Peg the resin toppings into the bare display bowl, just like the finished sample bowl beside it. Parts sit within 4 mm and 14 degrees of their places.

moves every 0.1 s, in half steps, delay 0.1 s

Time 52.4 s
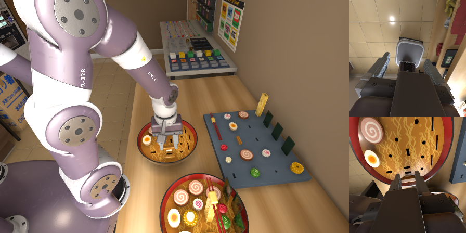C542 R490618348500600500599500511039e463505318 L390625379500600500600500492094e371514341

hold
hold
hold
hold
hold
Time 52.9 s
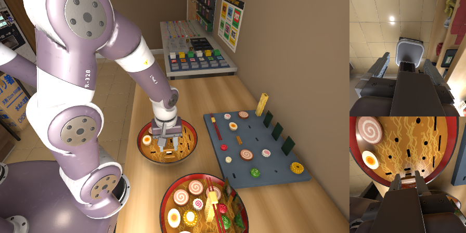C542 R490621348500600500599500511039e464505319 L391625379500600500600500492094e371513341

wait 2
R499500497
R499504497501500498500
R499508497
R499508497
R498508499
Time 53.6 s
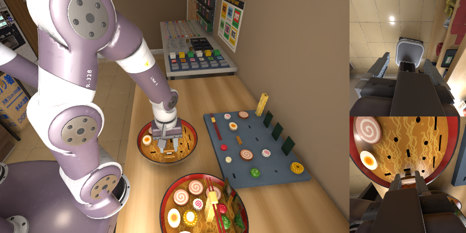C542 R490622348500600500599500511039e465506320 L391625379500600500600500492094e371513341

R498510499
R498510499
R500508500
R500508500
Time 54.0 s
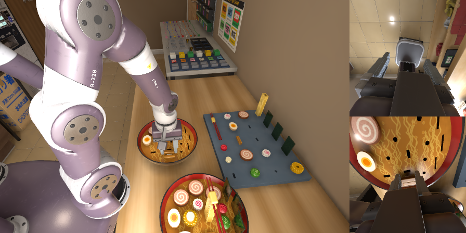C542 R490624348500600500599500511039e466507321 L391625379500600500600500492094e371513341

R498508499
R499506497
hold
hold
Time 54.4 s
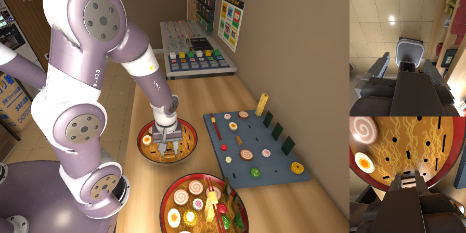C542 R490626348500600501599500510039e468507323 L390625379500600500600500492094e371513341

R498498499
hold
hold
hold
R498498499500500500510
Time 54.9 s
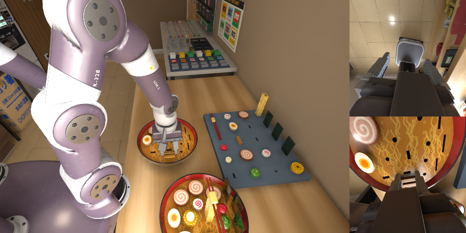C542 R490626348500600500599500511039e467507323 L391625379500600500600500492094e371513341

R500498500500500500507
hold
R499498497
R499492497
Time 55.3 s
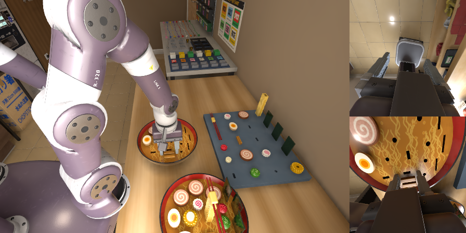C542 R490626348500600500599500511046e467507323 L391625379500600500600500492094e371513341

R498476499
R506462506503504499500
R525456521504514497500
R543458538506524497500
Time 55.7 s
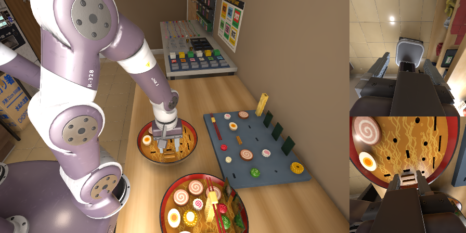C542 R491620350501600502600499508046e464505319 L390625379500600500600500492094e371513341

R557470550506530497500
R565480555507534495500
R568486559510536494500
R568492559510536494500
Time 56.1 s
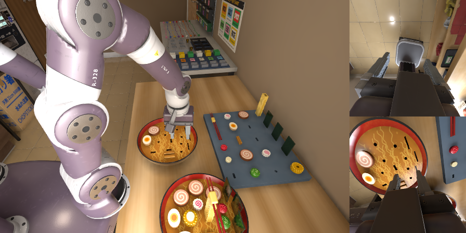C542 R503614359504600505599497487046e468506322 L391625379500600500600500492094e371513341

R567496556510536494500
R567498556511536492500
R568500559509536492500
R568502559508536493500
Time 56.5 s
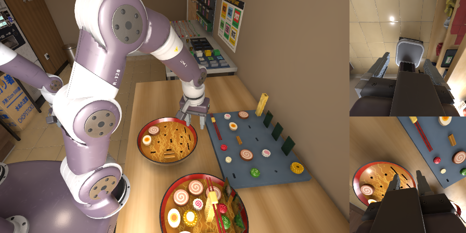C542 R518613372510599510592495460046e476511329 L391625379500600500600500492094e371513341

R566504558510536494500
R567506556511536492500
R567508556511536492500
R567510556511536492500
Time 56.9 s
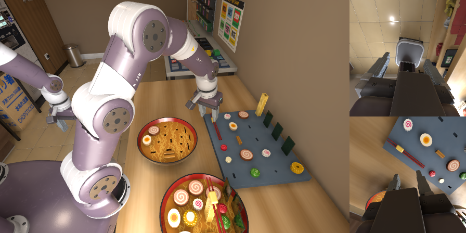C542 R533615386517598513577495437046e484518338 L391625379500600500600500492094e371513341

R567514556511536492500
R567518556510538494500
R569524557508536493500
R564532554509534492500
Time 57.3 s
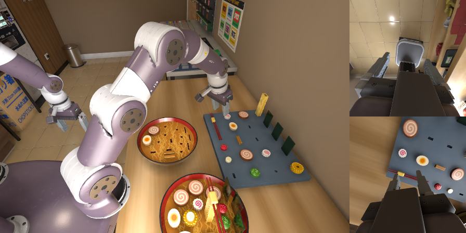C542 R548618398525596513556497417046e492529347 L391625379500600500600500492094e371513341

R551544545508528493500
R535546531507520495500
R517542514505510496500
R505530503
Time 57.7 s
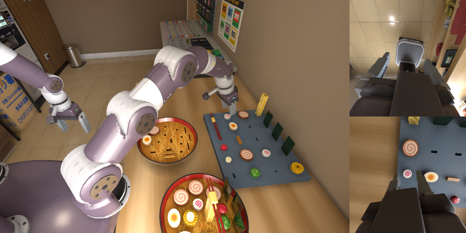C542 R560627408531594512537500407046e499545355 L391625379500600500600500492094e371513341

R498514499
hold
hold
hold
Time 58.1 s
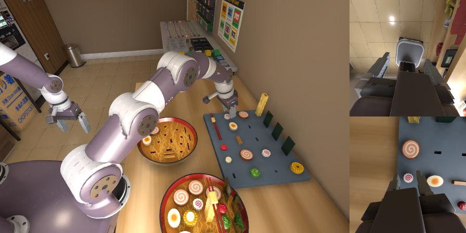C542 R561632409532594512536500407046e500547356 L391625379500600500600500492094e371513341

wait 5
R497496498
hold
hold
R498506499
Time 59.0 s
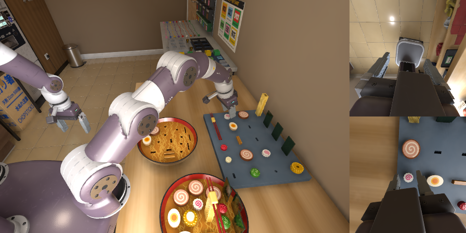C542 R561631409532594513536500407046e500547356 L391625379500600500600500492094e371513341

R498518499
R498518499
R497514498
R497506498
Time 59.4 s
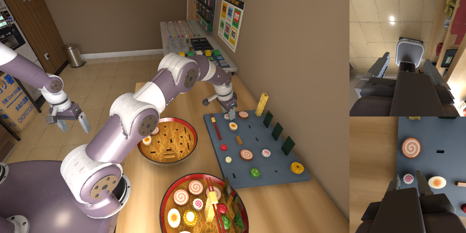C542 R561635409532594513536500407046e500549356 L391625379500600500600500492094e371513341

hold
hold
R498498499500500500460
R498498499500500500460
R498496499500500500460
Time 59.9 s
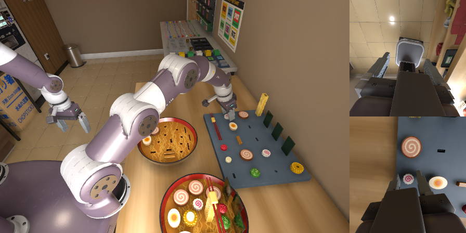C542 R560636409532594512536500407044e500549357 L391625379500600500600500492094e371513341

R498496499500500500490
R497494498500500500490
R497478498500500500490
R496458495
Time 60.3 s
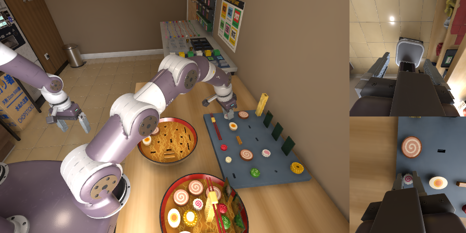C542 R560636409532594512536500407027e500549357 L391625379500600500600500492094e371513341

R481440489
R462430481
R438438467
R417452456
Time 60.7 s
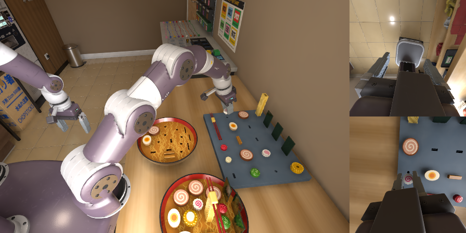C542 R555623406532594513536500407027e493535351 L391625379500600500600500492094e371513341

R407464450
R404474451
R404482451
R402486450499502502500
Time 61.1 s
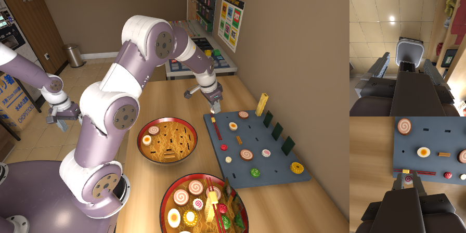C542 R538616397532594513537500407027e483523345 L391625379500600500600500492094e371513341

R400488449
R399492448
R400496449
R400498449
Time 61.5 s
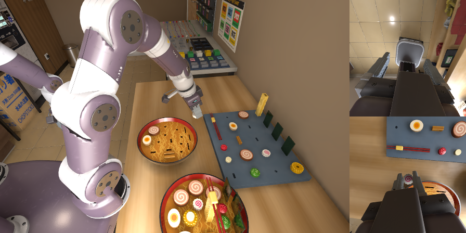C542 R514613385533594513536500407027e467511333 L391625379500600500600500492094e371513341

R400502449
R403506448
R417512456499500502500
R435516465
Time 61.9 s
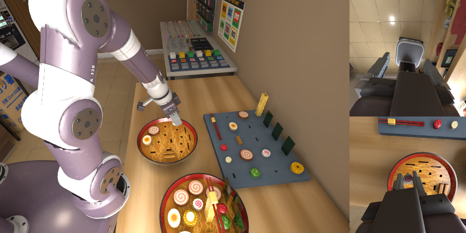C542 R496614375533594513536500407027e459508326 L390625379500600500600500492094e371513341

R463524479
R486528492
R497518498
hold
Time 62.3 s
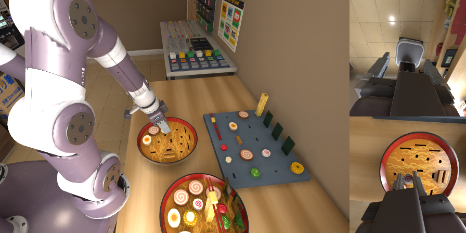C542 R487619371532594512536500407027e457508325 L390625379500600500600500492094e371513341

hold
hold
hold
hold
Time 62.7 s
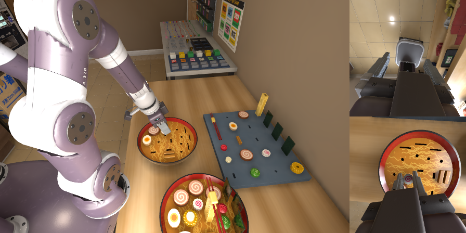C542 R487619371532594512536500407027e457509325 L391625379500600500600500492094e371513341

hold
R500500500
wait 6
R499500497501500498500
R497504496
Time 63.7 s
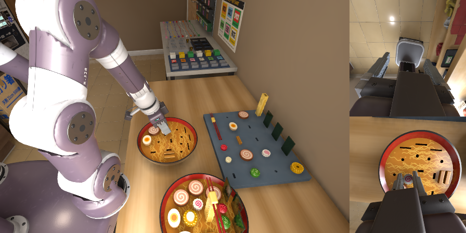C542 R487620371532594512536500407027e457509325 L390625379500600500600500492094e371513341

R497506496501500498500
R499508497
R500508500
R500508500
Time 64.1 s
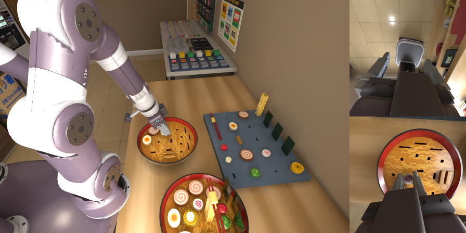C542 R487621370533594513536500407027e457510326 L390625379500600500600500492094e371513341

R499510497
R499510497
R499508497
R500508500
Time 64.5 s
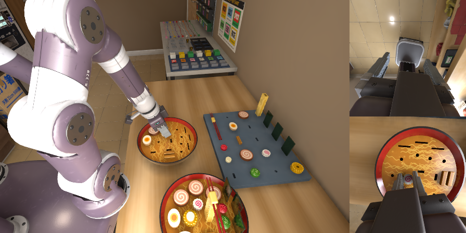C542 R487624370533594513536500407027e457511328 L390625379500600500600500492094e371513341

R500506500
hold
hold
R500498500
hold
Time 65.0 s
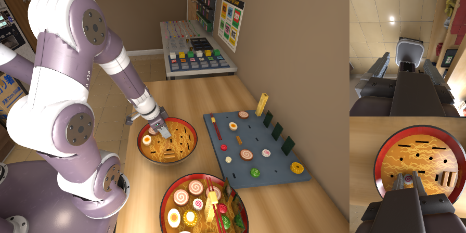C542 R487625371533594513536500407027e457512328 L390625379500600500600500492094e371513341

hold
hold
R499498497500500500510
R499498497500500500507
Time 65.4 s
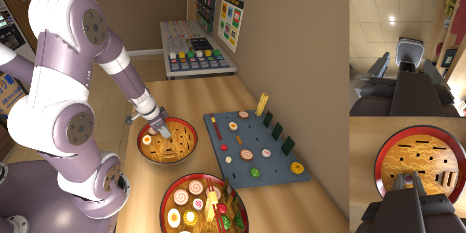C542 R487625371533594513536500407027e458512328 L390625379500600500600500492094e371513341

hold
hold
R498492499
R498476499
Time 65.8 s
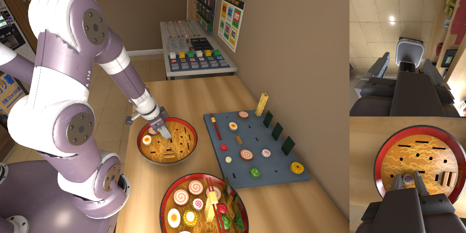C542 R487625371533594513536500407034e458512328 L390625379500600500600500492094e371513341

R504462497
R515458497500502500500
R536464497499504502500
R566478496497506505500
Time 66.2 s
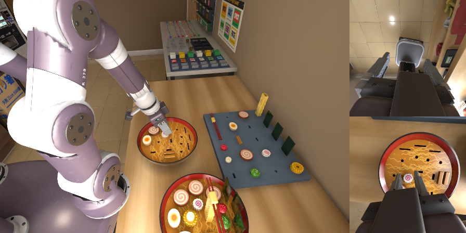C542 R488618371533594513536500407034e457508324 L390625379500600500600500492094e371513341

R591492498498508508522
R601500500498510508500
R605506497499510506500
R605510497499510506500
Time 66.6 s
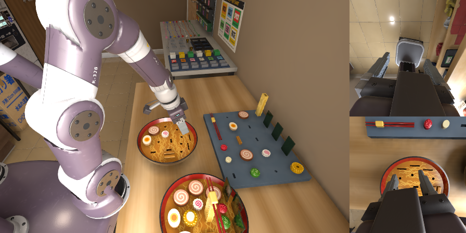C542 R506616371528596510530501405056e465508327 L391625379500600500600500492094e371513341

R605512497499510506500
R604516499497510505500
R604518499497512505500
R602520498499512506500
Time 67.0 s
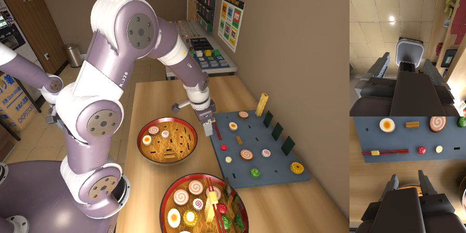C542 R532619371522597506522501402056e484517333 L391625379500600500600500492094e371513341

R602520498499510506500
R599522499499510506500
R592526499499510506500
R577528497498508503500
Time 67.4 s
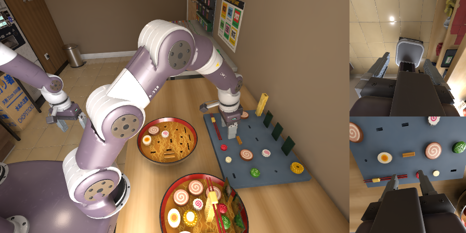C542 R552624371516599503515501401056e497526336 L391625379500600500600500492094e371513341

R552528497
R524528498500502500500
R505522498
R498510499
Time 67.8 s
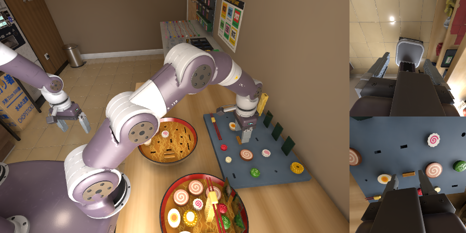C542 R564630371513599502511500401056e506537338 L391625379500600500600500492094e371513341

hold
hold
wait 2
R498498499
hold
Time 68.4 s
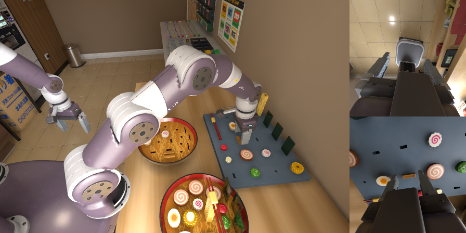C542 R564632371513599502511500401056e507538338 L391625379500600500600500492094e371513341

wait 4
R497496498
hold
hold
hold
R499510497
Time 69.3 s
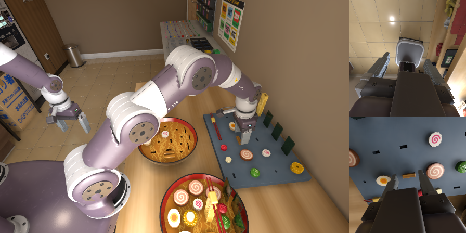C542 R564632371513599502511500401056e507538338 L391625379500600500600500492094e371513341

R498520495
R498520495
R499514497
R498506499
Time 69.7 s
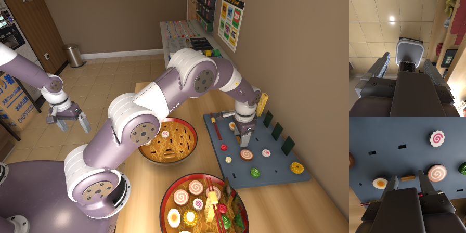C542 R564636370513599502511500401056e508540339 L391625379500600500600500492094e371513341

hold
hold
R498496499500500500460
R498498499500500500460
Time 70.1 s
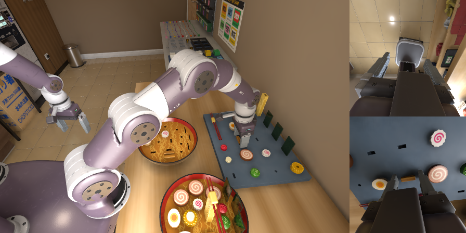C542 R564637371513599502511500401051e508540339 L391625379500600500600500492094e371513341

R498498499501500498461
hold
R498488499500500500500
R498470499
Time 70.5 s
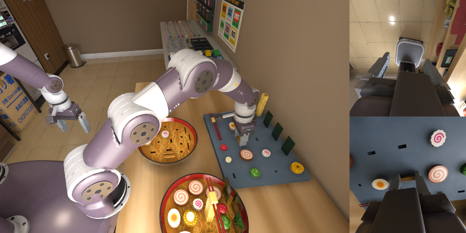C542 R564636371514599502511500401039e508540339 L391625379500600500600500492094e371513341

R489448496500494500500
R474430492500486500500
R460428489500478500500
R446440486500468500500
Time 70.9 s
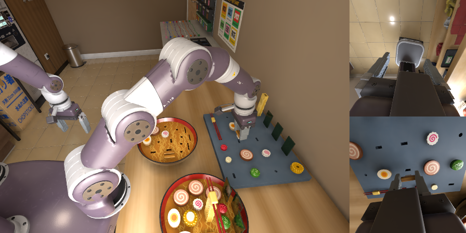C542 R561625370514599503518501402039e504533337 L391625379500600500600500492094e371513341

R437454485499464502500
R437464485499464502500
R437468485499464502500
R437472485499462502500
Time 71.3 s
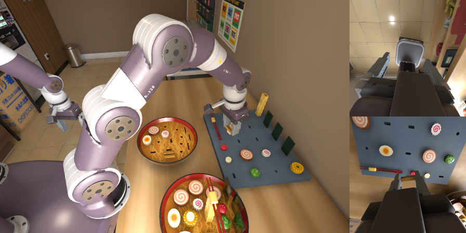C542 R546615366513599507546500411039e491519330 L391625379500600500600500492094e371513341

R437476485500462500500
R435480484500464500500
R435482484499464502500
R437484485499462502500
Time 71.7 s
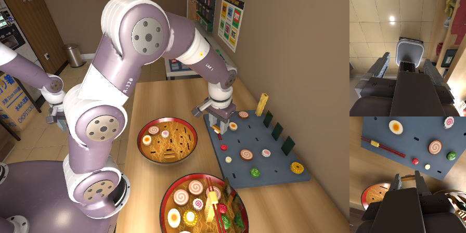C542 R535611364511599510566500425039e483513326 L391625379500600500600500492094e371513341

R437486485499462502500
R435488484499464502500
R435488484500464500500
R435490484500462500500
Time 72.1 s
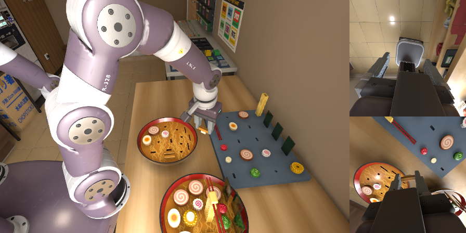C542 R521608361508599512584500446039e474509321 L391625379500600500600500492094e371513341

R435494484499462502500
R437498485499464502500
R437500485499462502500
R437502485499462502500
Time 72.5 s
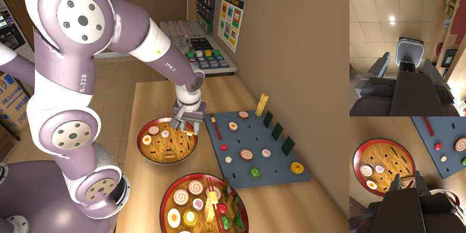C542 R506607357504599513597500476039e464505315 L391625379500600500600500492094e371513341

R435508484500464500500
R435516484500464500500
R443528486501466503500
R454544488501472503500e507502513
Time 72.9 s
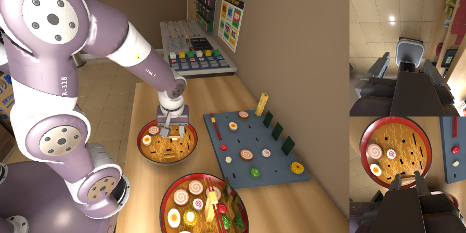C542 R494610354501599514600499500039e459504312 L390625379500600500600500492094e371513341

R470548492500482500500e516506520
R486540497
R497524498
R499508497
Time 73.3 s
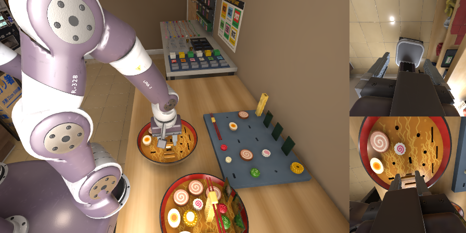C542 R489620353498599514599500511039e463506316 L391625379500600500600500492094e371513341

hold
R498498499
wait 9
R500500500
hold
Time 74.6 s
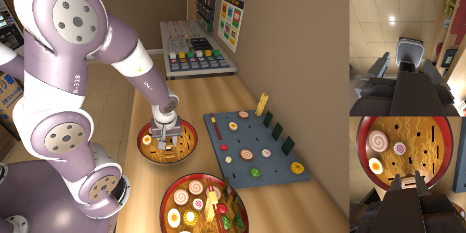C542 R489620353499599514599500511039e463506316 L391625379500600500600500492094e371513341

hold
hold
R499500497
R500504496
R500508496502502501500
